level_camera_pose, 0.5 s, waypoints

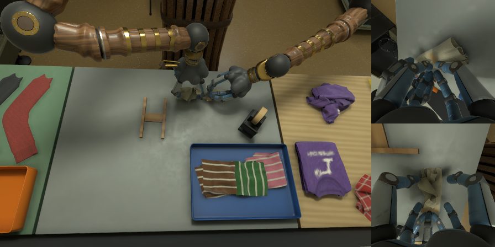R 67 746 474, 1 100 0, 71 -1 70, 99, tips 0 -59 178, 59 0 179, 0 60 179, -59 0 179. L 167 752 458, -71 70 1, 70 71 0, 16, tips 0 22 182, 14 0 179, 0 -14 179, -14 0 179. Base. Camera 800, 6 93 37, 100 -7 0
R517686369501600500571499570099t500500500i500500500m500500500r500500500 L542688365429570501570571500016t500500500i500500500m500500500r500500500 B500500500

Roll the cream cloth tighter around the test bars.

R514686369501600500571499570099 L542691361434575500575566499008t500492497i500500501m500500501
